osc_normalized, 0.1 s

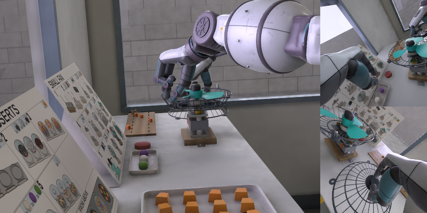R 659 -308 77, 0 0 -100, 87 49 0, 9, tips 24 35 133, 26 76 136, 9 54 80. L 741 114 182, 25 -24 -94, -67 66 -35, 0, tips 21 -44 153, 24 -72 155, 8 -54 93. Base. Camera 707 1263 386, 5 -98 -20, -100 -4 -5

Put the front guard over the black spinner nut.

[-0.001, -0.051, 0.075, 0.000, 0.000, 0.000, 1.00, 0.000, 0.000, 0.000, 0.000, 0.000, 0.000, 0.000, 0.000, 0.000, 0.000, 0.000, 0.000, 0.000, 0.000, 0.000, 1.00, 0.000, 0.000, 0.000, 0.000, 0.000, 0.000, 0.000, 0.000, 0.000, 0.000, 0.000, 0.000]
